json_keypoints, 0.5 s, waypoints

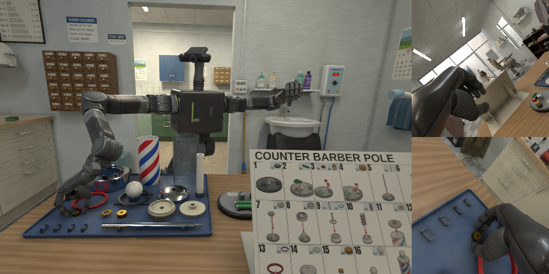R 409 -608 20, 0 0 -100, -17 -99 0, 31, tips 15 24 124, 24 70 125, 6 70 125, -10 40 66, -21 39 59. L 442 267 366, 48 -51 -71, -39 60 -69, 16, tips 15 -31 124, 21 -62 125, 4 -62 126, -12 -62 122, -28 -65 109. Base. Camera 1103 -506 397, -87 45 -22, 46 89 2
{"right": {"points": [408.8, -607.5, 140.1, 413.4, -582.9, 20.0, 404.7, -633.1, 20.2], "thumb": [14.6, 24.2, 123.8], "index": [24.0, 70.0, 125.2], "middle": [6.3, 70.2, 125.0], "ring": [-9.8, 39.9, 66.0], "little": [-21.5, 39.3, 59.1]}, "left": {"points": [384.2, 328.2, 451.8, 434.8, 277.9, 353.6, 448.9, 256.4, 378.4], "thumb": [15.2, -31.4, 124.4], "index": [20.9, -62.0, 125.4], "middle": [4.1, -62.3, 125.7], "ring": [-12.4, -62.3, 121.7], "little": [-27.7, -65.1, 109.4]}, "base": [0.0, 0.0, 0.000]}

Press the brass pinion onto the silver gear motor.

{"right": {"points": [408.7, -607.5, 140.2, 412.6, -587.7, 20.2, 405.6, -628.1, 20.3], "thumb": [14.6, 28.2, 123.8], "index": [24.0, 63.2, 125.2], "middle": [6.3, 63.2, 125.1], "ring": [-9.9, 40.6, 65.2], "little": [-21.3, 39.1, 59.2]}, "left": {"points": [384.1, 328.3, 451.6, 434.8, 277.9, 353.6, 448.9, 256.3, 378.5], "thumb": [15.3, -31.4, 124.4], "index": [20.9, -62.5, 125.6], "middle": [4.1, -62.5, 125.8], "ring": [-12.4, -62.2, 121.8], "little": [-27.7, -65.4, 109.5]}}
